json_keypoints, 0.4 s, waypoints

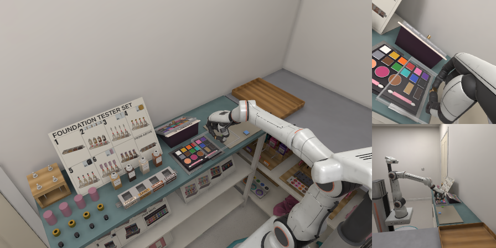R 577 -78 61, 3 -3 -100, 100 -1 3, 0, tips 24 51 154, 26 80 156, 9 64 89, -15 61 80, -31 60 72. Base. Camera -41 582 930, 60 -46 -66, -60 -80 0
{"arm": {"points": [573.8, -75.3, 181.3, 567.2, -78.4, 61.1, 587.7, -78.6, 61.8], "thumb": [24.2, 50.6, 154.0], "index": [25.8, 80.4, 156.3], "middle": [9.3, 64.4, 88.8], "ring": [-14.7, 61.2, 79.5], "little": [-31.3, 59.6, 72.3]}, "base": [0.0, 0.0, 0.000]}

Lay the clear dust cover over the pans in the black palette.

{"arm": {"points": [587.9, 17.3, 169.6, 582.3, 13.8, 49.3, 602.3, 13.8, 50.1], "thumb": [25.5, 62.5, 148.9], "index": [27.8, 69.0, 150.6], "middle": [9.3, 64.4, 88.7], "ring": [-15.1, 61.8, 79.1], "little": [-30.7, 59.5, 72.3]}, "base": [-0.1, -0.1, 0.000]}
